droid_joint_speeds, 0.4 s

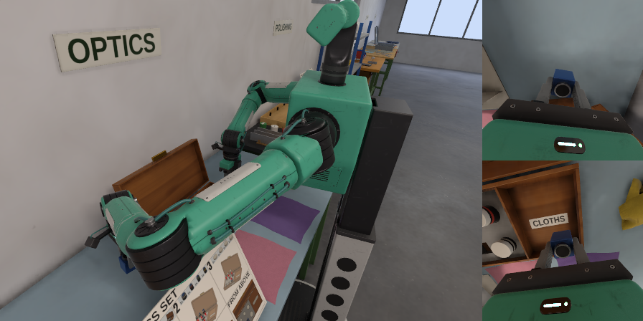R joints 74 37 -108 123 -117 75 -79, 399 -121 126, 1 0 -100, -15 -99 0, 39. L joints 68 64 -94 100 -104 69 -75, 536 397 117, 0 -1 -100, 91 -41 1, 39. Torso joints 776. Base. Camera 46 898 829, 25 -84 -48, -95 -32 6

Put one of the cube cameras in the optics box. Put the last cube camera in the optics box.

[-0.06, -0.60, 0.12, -0.35, 0.10, 0.12, 0.22, 0.73, -0.08, 0.25, 0.01, 0.24, -0.05, -0.04, 0.47, 0.73, 0.001, 0.000, 0.000, 0.000]
